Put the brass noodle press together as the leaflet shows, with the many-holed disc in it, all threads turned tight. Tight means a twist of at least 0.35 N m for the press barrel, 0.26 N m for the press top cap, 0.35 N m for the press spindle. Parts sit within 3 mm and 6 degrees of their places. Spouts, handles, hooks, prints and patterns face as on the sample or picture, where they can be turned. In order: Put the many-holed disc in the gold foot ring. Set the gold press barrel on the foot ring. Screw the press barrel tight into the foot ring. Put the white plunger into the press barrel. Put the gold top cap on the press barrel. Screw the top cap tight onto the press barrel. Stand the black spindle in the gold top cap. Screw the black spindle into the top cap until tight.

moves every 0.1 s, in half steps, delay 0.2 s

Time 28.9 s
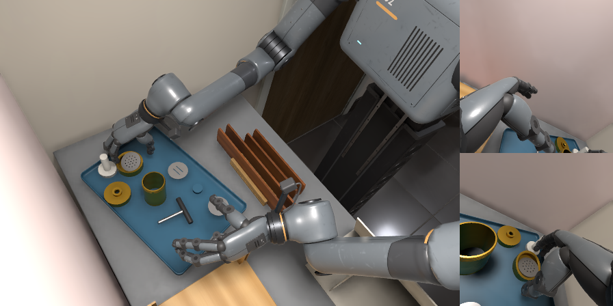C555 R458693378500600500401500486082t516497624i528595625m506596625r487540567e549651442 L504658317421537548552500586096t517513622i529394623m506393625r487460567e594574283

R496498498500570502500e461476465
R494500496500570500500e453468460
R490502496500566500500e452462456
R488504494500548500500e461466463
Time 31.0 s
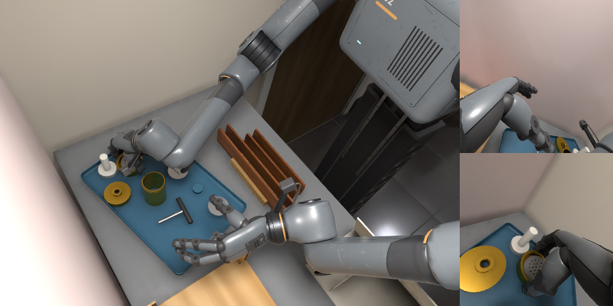C555 R456701377500600500424500565066t517506624i527588625m506588625r487540567e536641427 L504658317421537548552500586096t517513622i529394623m506393625r487460567e594574283

Rt501517500i500495500m500495499r500500497
Rt501521499i499491500m500491499r500500497
Rt501519499m500491499r500500497
Rt502520498i499488500m500488499r500500497
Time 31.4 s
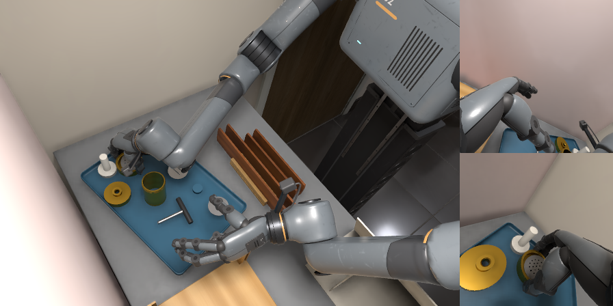C555 R456701377500600500423500564063t517509624i527588625m506588624r487540564e536641427 L504658317421537548552500586096t517513622i529394623m506393625r487460567e594574283

R502498502r500500497
R508486504r500500497
R518474509500498500500r500500497
R540470509500486500500
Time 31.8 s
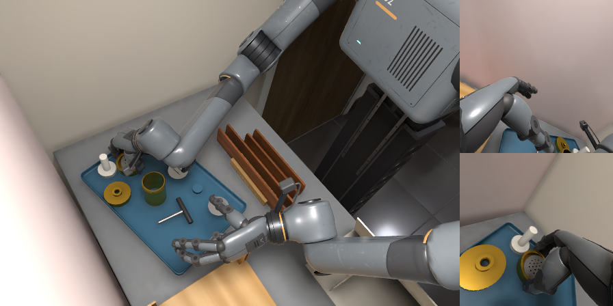C555 R456700377500600500423500564062t517509624i527587625m506587625r487540560e536642428 L504658317421537548552500586096t517513622i529394623m506393625r487460567e594574283

R562474510500472500500
R574482511500464500500r500501499
R576488509500460500500e537526575
R578492503500460498500e533518569
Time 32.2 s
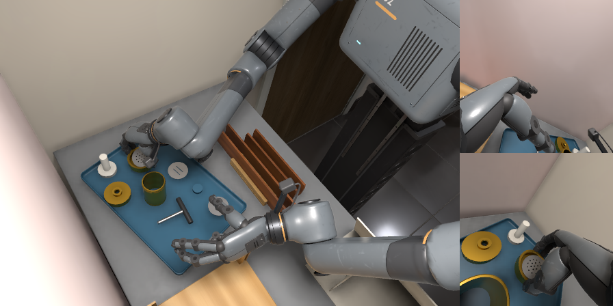C555 R468695379500600500413500550061t517509624i527588625m506585625r487540558e543648441 L504658317421537548552500586096t517513622i529394623m506393625r487460567e594574283

R574494493500462498500r500501499e530514555
R569496477500466498500e523510533
R563498462500470500500e516506513
R560500454500472500500e512504502
